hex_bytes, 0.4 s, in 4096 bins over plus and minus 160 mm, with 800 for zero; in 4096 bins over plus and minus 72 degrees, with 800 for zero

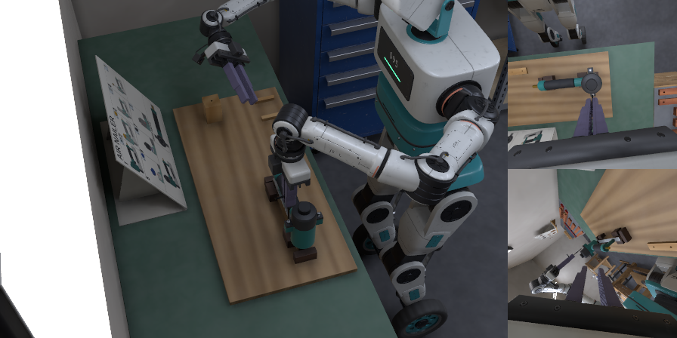R -53 1234 1302, 40 31 -86, 59 63 50, 26. L 45 1231 953, 0 100 1, 32 1 -95, 3. Base. Camera 1487, -2 76 65, 100 3 0

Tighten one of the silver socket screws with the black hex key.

800800800800800800CB67FC7F37E97FC7F12A6F8B800800800
